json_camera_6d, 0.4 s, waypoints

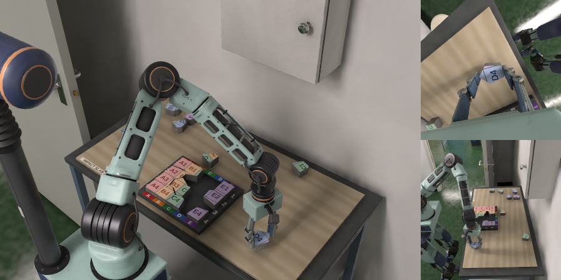R 152 286 1485, 4 75 66, -85 37 -38, 63. Base. Camera 2094, -3 -76 -65
{"arm": {"position": [0.152, 0.286, 1.485], "rotation": [0.533, 0.539, -0.652, -0.845, 0.375, -0.381], "gripper": 0.063}, "base": [0.000, 0.000, 0.000]}

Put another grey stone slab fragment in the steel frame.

{"arm": {"position": [0.026, 0.215, 1.549], "rotation": [0.670, 0.467, -0.577, -0.741, 0.460, -0.489], "gripper": 0.057}, "base": [0.000, 0.000, 0.000]}
